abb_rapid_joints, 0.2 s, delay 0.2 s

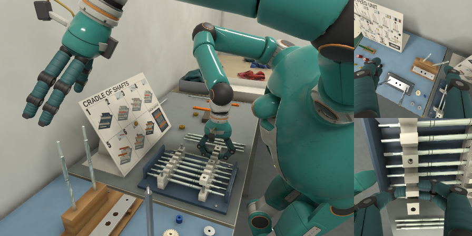R joints 124 24 -101 112 95 -60 127, 315 72 73, 1 3 -100, 96 -27 0, 16, tips 0 -18 129, 12 15 130, -12 15 130. L joints 147 83 -114 80 -78 74 -63, 614 406 410, 51 10 -86, 10 -99 -5, 126, tips 0 75 146, 12 -74 146, -12 -74 146. Torso joints 439. Base. Camera 377 760 554, 9 -90 -43, -99 -11 1
T_ROB_R: MoveAbsJ [123.7,23.8,-100.5,112.4,94.6,-59.6,126.8], vmax, fine, tool0;
T_ROB_R: g_MoveTo 16.1;
T_ROB_R: Set_thumb [0.0,-18.0,128.9];
T_ROB_R: Set_index [11.5,15.2,130.4];
T_ROB_R: Set_middle [-11.5,15.2,130.3];
T_ROB_L: MoveAbsJ [147.1,82.8,-113.5,79.5,-77.7,73.6,-62.8], vmax, fine, tool0;
T_ROB_L: g_MoveTo 126.1;
T_ROB_L: Set_thumb [0.0,75.3,145.5];
T_ROB_L: Set_index [11.5,-73.9,146.2];
T_ROB_L: Set_middle [-11.5,-73.9,146.4];
Set_torso [438.6];
Set_base [0.0,0.0,0.0];

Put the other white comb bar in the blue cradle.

T_ROB_R: MoveAbsJ [123.0,23.4,-101.2,112.1,93.5,-59.1,127.2], vmax, fine, tool0;
T_ROB_R: g_MoveTo 1.5;
T_ROB_R: Set_thumb [0.0,0.5,117.4];
T_ROB_R: Set_index [11.5,-0.7,120.4];
T_ROB_R: Set_middle [-11.5,-0.2,121.4];
T_ROB_L: Set_thumb [0.0,74.7,145.5];
T_ROB_L: Set_index [11.5,-73.8,146.3];
T_ROB_L: Set_middle [-11.5,-73.8,146.5];
Set_base [0.1,0.0,0.0];
